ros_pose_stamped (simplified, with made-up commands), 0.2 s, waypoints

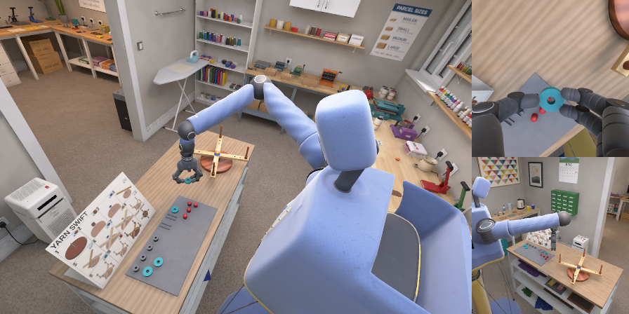R 734 -102 143, -1 0 -100, -50 -87 0, 32, tips 0 -29 159, 15 26 160, -15 26 160. Base. Camera 89 475 1093, 40 -65 -65, -78 -61 13
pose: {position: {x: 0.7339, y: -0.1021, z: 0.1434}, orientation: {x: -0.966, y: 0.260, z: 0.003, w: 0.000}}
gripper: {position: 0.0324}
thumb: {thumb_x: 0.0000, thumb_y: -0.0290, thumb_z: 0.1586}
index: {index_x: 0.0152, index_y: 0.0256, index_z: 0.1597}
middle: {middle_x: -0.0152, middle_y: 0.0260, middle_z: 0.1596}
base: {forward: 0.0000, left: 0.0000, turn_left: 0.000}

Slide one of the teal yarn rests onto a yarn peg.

pose: {position: {x: 0.7549, y: -0.1502, z: 0.1539}, orientation: {x: -0.966, y: 0.260, z: 0.002, w: -0.002}}
gripper: {position: 0.0176}
thumb: {thumb_x: 0.0000, thumb_y: -0.0251, thumb_z: 0.1567}
index: {index_x: 0.0152, index_y: 0.0231, index_z: 0.1585}
middle: {middle_x: -0.0152, middle_y: 0.0232, middle_z: 0.1587}
